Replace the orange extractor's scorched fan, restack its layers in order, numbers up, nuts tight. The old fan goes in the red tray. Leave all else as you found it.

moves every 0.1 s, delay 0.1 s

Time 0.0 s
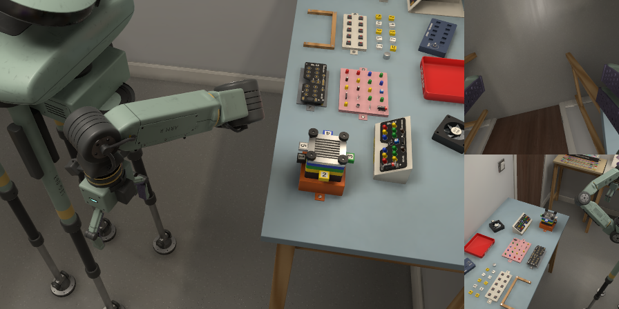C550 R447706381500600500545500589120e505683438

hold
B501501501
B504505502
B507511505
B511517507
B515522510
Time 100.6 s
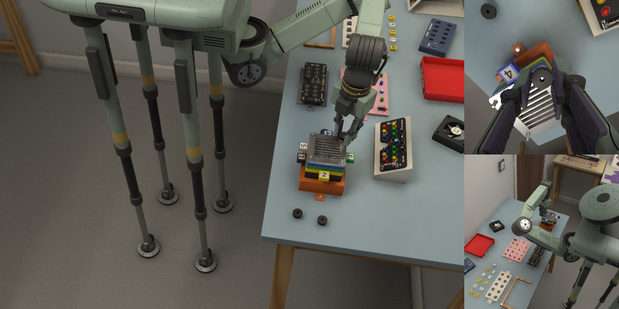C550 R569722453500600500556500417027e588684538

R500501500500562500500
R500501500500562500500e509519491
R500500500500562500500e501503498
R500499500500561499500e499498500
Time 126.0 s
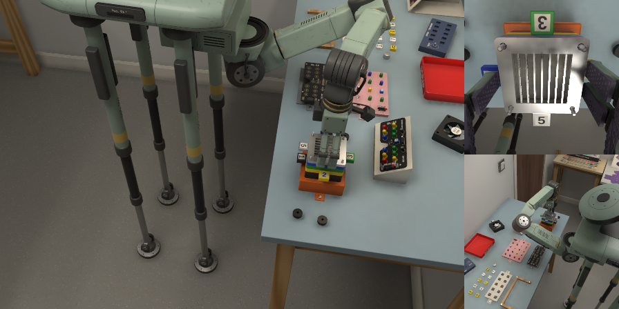C550 R559727445500600500483500401090e590686527

hold
hold
R500500500500500500490
R500498500
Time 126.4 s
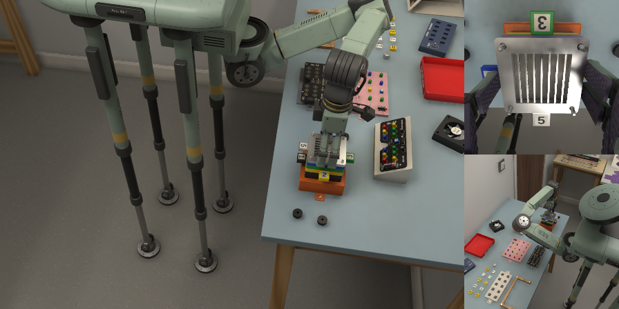C550 R559727445500600500483500401089e590686527

R500487499
R503474496
R513465485
R526464470
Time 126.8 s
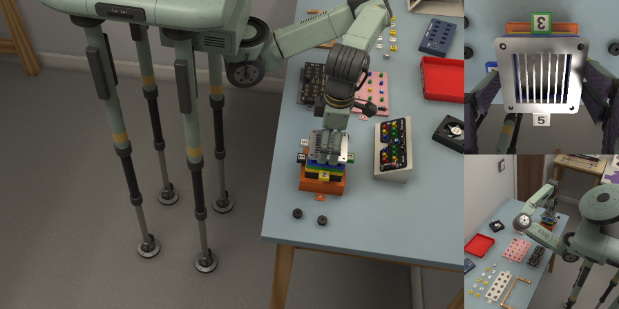C550 R559720444500600500483500401089e588682525

R536478458e496497464
R540499454
R540522456
R534539462499500499500
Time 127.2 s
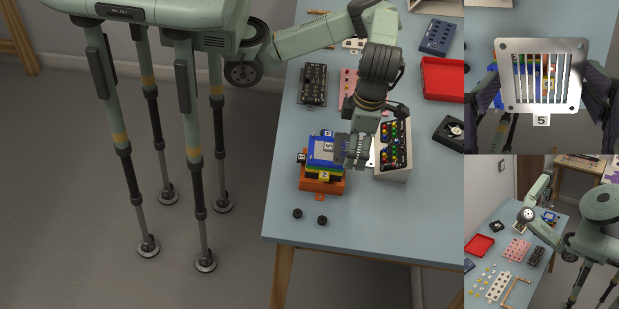C550 R574713427499600501483501401089e587683509

R526555470
R518563479
R511564488
R505558494
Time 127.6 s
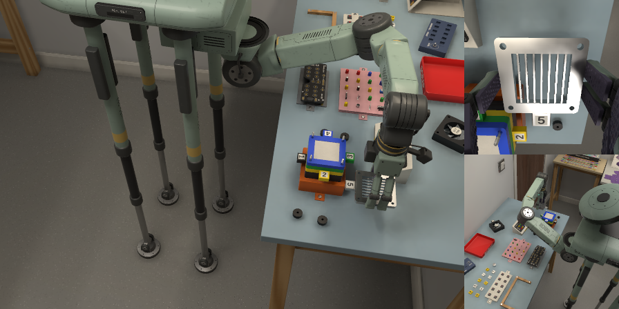C550 R584736416500600501484501401089e591695504

R501543498
R500528500
R500513501
hold
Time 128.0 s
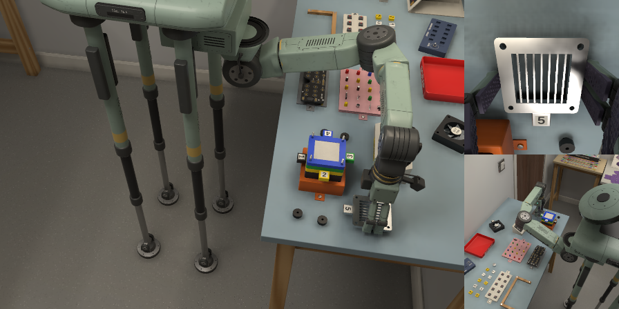C550 R585752415500600500483500401089e594700505

hold
R500500500500500500513
hold
hold
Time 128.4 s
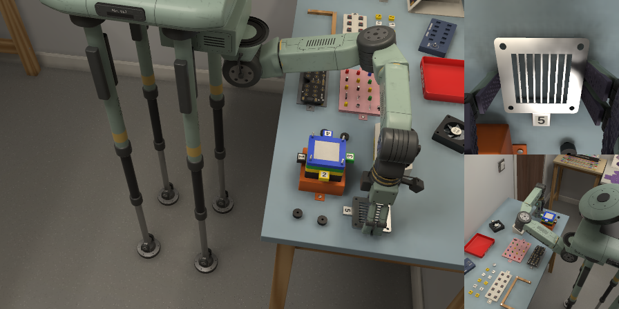C550 R585752415500600500483500401091e594700505

hold
hold
R499498500
R498488501500505500500e500499500
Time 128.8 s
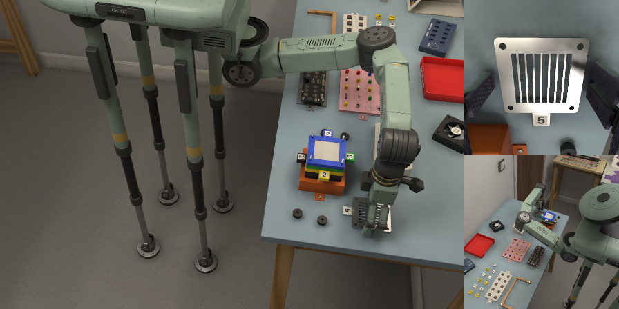C550 R585752415500600500483500401102e594700505

R496476504500512500500
R490462512500523500500
R482453521500533500500
R476450528500540500500
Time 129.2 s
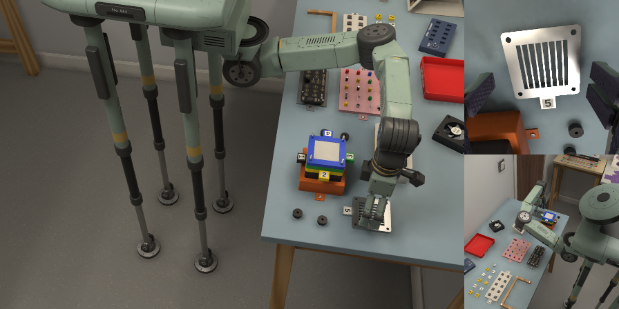C550 R582740419500600500460500408102e593696508

R472453531501543500500
R469456535501546500500e499493514
R467462538501548501500e498491518
R466474539501551501500e499492520
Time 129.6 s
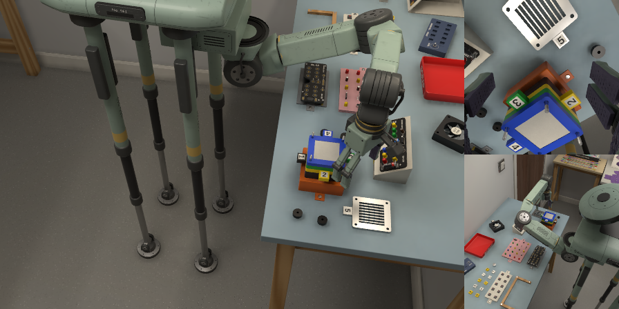C550 R570721432501600499414500450102e592691515

R468490535501550500500e498491523
R478514524501539500500e503504517
R489531513501525501500e508518510
R496534505501513501500
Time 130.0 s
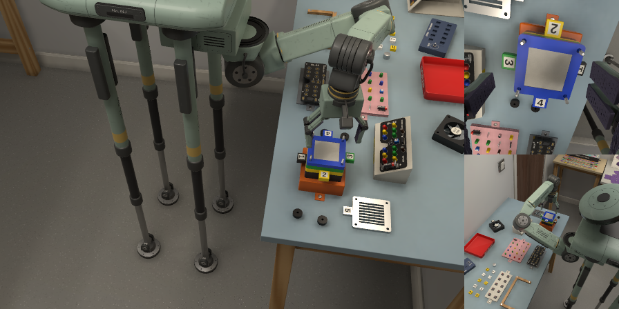C550 R559720445501600499400501510102e593693523

R499525501
R499512500
R500504500
hold
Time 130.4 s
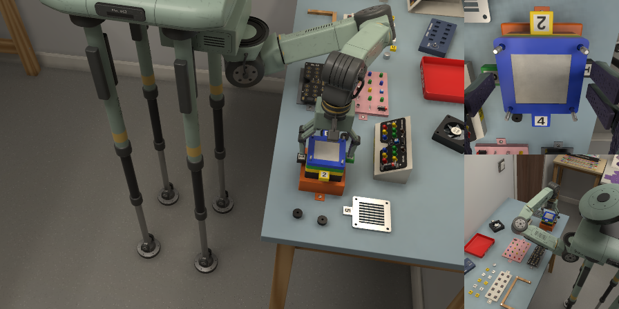C550 R558729445500600500401501517102e595696523

hold
R500500500500500500482
hold
hold
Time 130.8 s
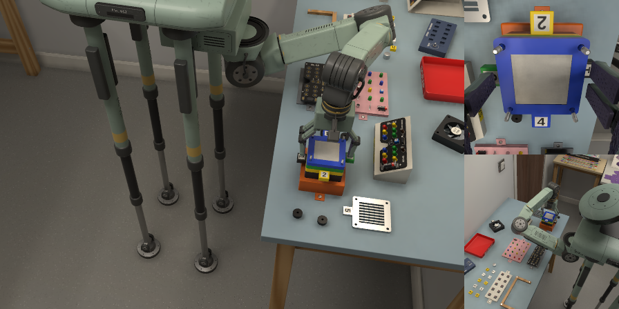C550 R558729445500600500401500517096e595696523

hold
hold
R500500500500500501491
hold
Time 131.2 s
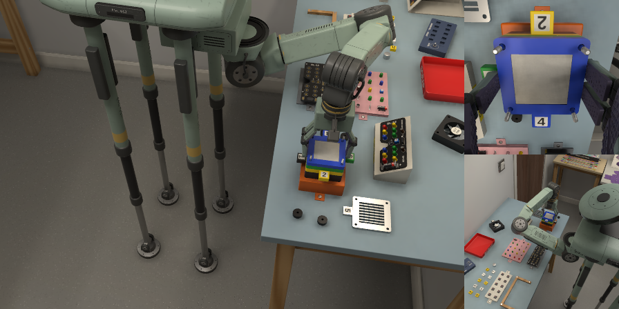C550 R558729445500600500401500517089e595696523

R500498500500500500500
R500488500
R500477500
R501472499
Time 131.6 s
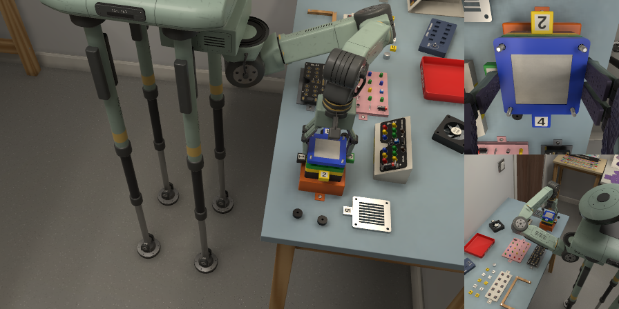C550 R559724445500600500401500517089e594694523

R503471496
R513475485
R524480472
R535489460
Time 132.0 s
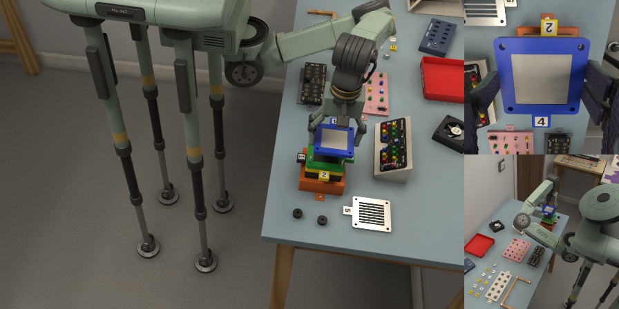C550 R564714439499600500401499517089e591689517

R540500454
R540517454
R536535459
R527550470
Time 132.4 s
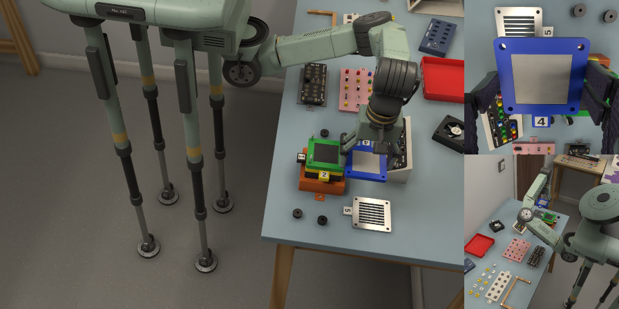C550 R580720421499600501401499517089e590692504

R518558480e506518496
R511562489e508519503
R506557495
R502544498
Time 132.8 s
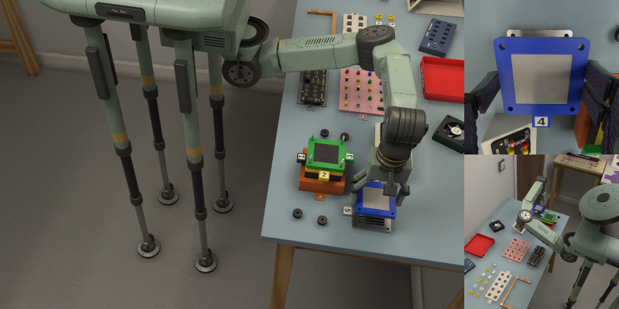C550 R585746415500600500401500517089e593701503

R500527499
R500512500500500500500
hold
hold
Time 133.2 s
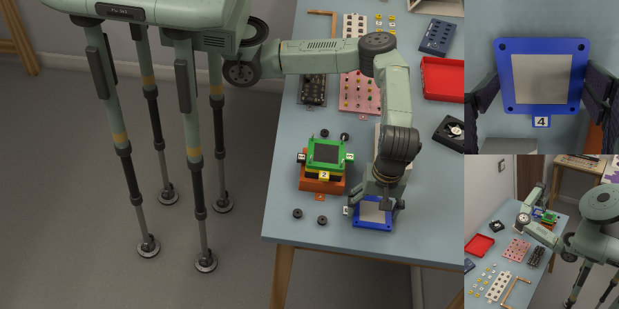C550 R585750415500600500401500517089e595704504

hold
R500500500500500500513
hold
hold
hold
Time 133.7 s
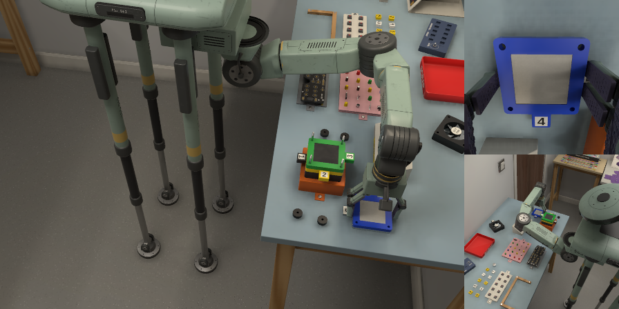C550 R585750415500600500401500517101e595704504

hold
R499497500500499500500
R499486501500496500500
R496473504500489500500
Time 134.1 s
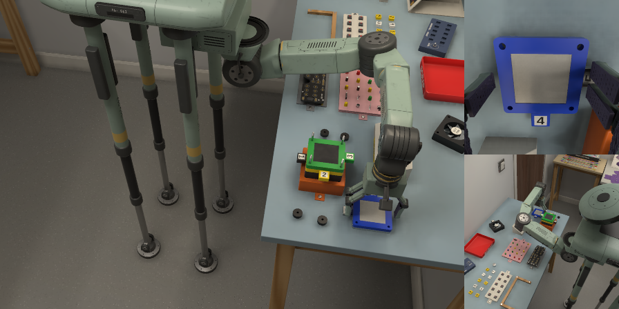C550 R585748415500600500401500514102e594703504

R488460514500474500500
R478453526500460500500
R469453536500450500500
R463457542500445500500
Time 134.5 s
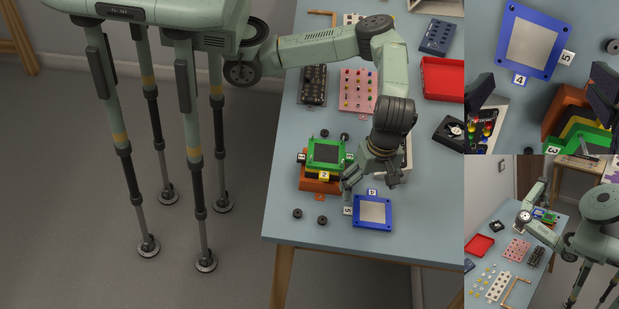C550 R577730425501600499407500464102e591690512

R460463545501441501500
R461471545501441501500
R469487535501449501500e491486528
R478504524501459501500e510516511
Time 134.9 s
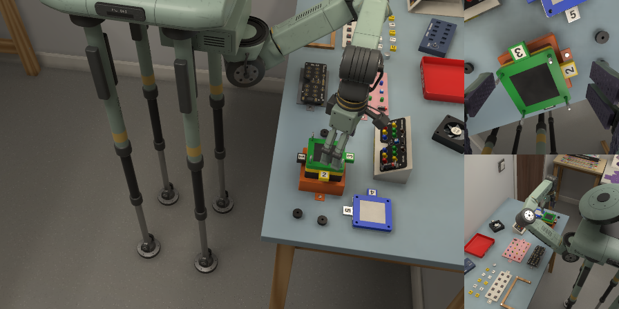C550 R561718442501600500462500407102e584675528

R490524512500475502500e520533500
R497535504e516528499
R499532501e509518499
R500520500
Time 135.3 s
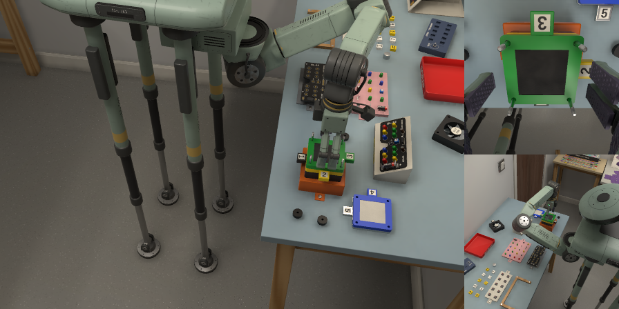C550 R559730445500600500483500401102e590686528

R500510500
hold
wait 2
R500500500500500500482
hold
